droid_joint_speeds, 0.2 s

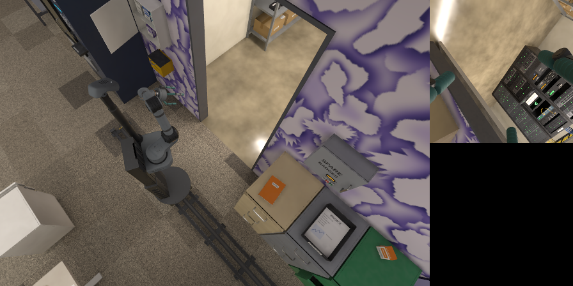R joints -31 -77 13 117 -81 84 111, 335 412 246, 78 15 -61, -10 99 12, 128. Torso joints 935. Base. Camera 285 -667 1760, 12 36 -92, 95 -30 1

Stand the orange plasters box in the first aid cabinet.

[0.00, -0.01, -0.01, 0.01, 0.00, 0.00, 0.00, 0.00, 0.000, 0.135, -0.282, -0.14]
